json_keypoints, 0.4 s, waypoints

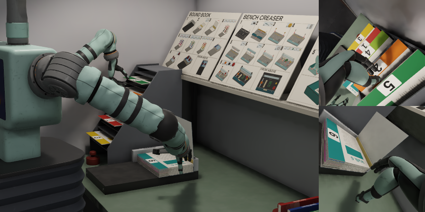R 586 -67 913, 28 19 -94, 78 52 34, 70, tips 13 -2 105, 18 81 105, 3 81 105. L 618 374 1176, 81 -16 -56, 55 -11 83, 11, tips 12 -27 105, 17 -51 105, 3 -52 105. Base. Camera -561 -1433 1507, 59 78 -20, 80 -60 0
{"right": {"points": [551.9, -90.3, 1025.4, 550.8, -90.4, 897.3, 621.1, -43.9, 928.1], "thumb": [12.8, -1.8, 104.7], "index": [18.1, 80.6, 105.1], "middle": [3.2, 80.5, 105.1]}, "left": {"points": [520.4, 393.4, 1243.6, 626.4, 372.3, 1189.1, 609.1, 375.7, 1163.1], "thumb": [12.2, -27.4, 104.6], "index": [17.3, -51.3, 105.3], "middle": [3.4, -51.6, 105.5]}, "base": [0.0, 0.0, 0.000]}

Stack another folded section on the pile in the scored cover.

{"right": {"points": [552.1, -90.7, 1025.2, 551.1, -90.6, 897.1, 621.1, -44.0, 928.0], "thumb": [12.8, -1.7, 104.7], "index": [18.1, 80.5, 105.1]}, "left": {"points": [553.4, 386.5, 1243.4, 659.4, 365.9, 1188.9, 642.3, 369.3, 1163.2], "thumb": [12.3, -28.9, 104.6], "index": [17.0, -50.7, 105.4], "middle": [3.4, -50.1, 105.5]}}
